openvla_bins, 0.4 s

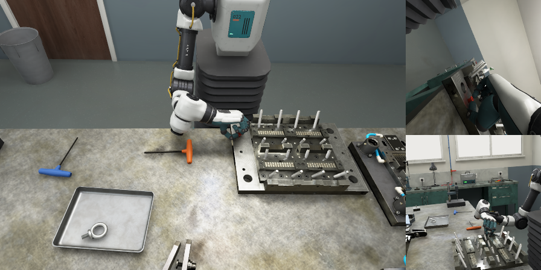R 135 6 878, 47 79 39, 87 -49 -5, 1, tips 18 34 106, 19 57 108, 7 44 69, -10 41 61, -21 40 55. Camera 686, 5 -66 -75

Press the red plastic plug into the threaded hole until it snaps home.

128 128 128 127 126 129 0 128 128 128 128 128 128 128 128 128 128 128 128 128 128 128
